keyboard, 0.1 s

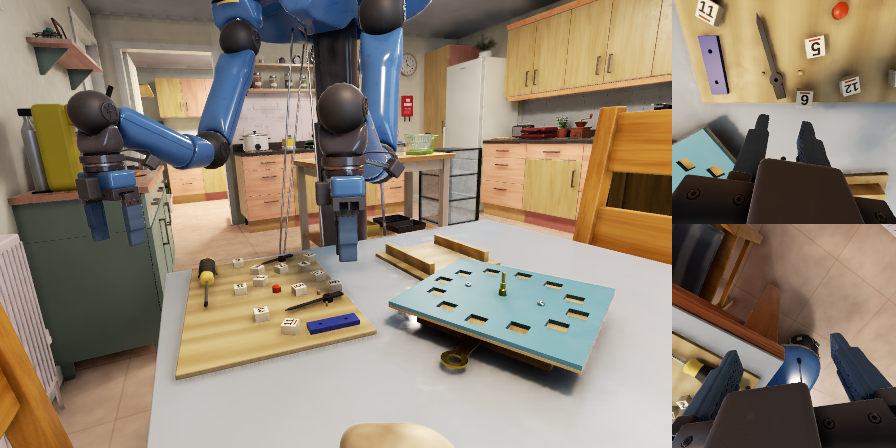R -420 164 651, 0 100 0, -91 0 42, 94. L 8 183 560, -1 100 -5, -11 5 99, 32. Base. Camera 267, -1 24 97, 100 5 0

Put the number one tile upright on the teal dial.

L> a10 w4 q4
